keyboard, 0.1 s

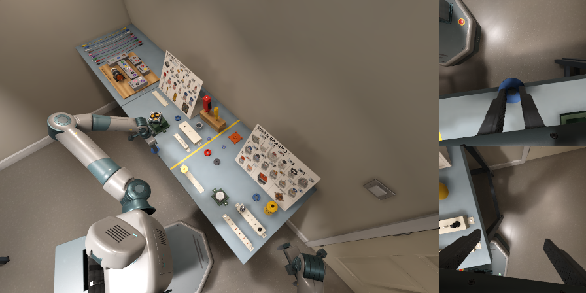R 284 1010 -19, 0 100 0, 34 0 -94, 128. L -440 1153 640, 0 100 0, -64 0 77, 26. Base. Camera 1173, -1 87 49, 100 1 0

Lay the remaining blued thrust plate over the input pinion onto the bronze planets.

L> a3 f1 s3 z25
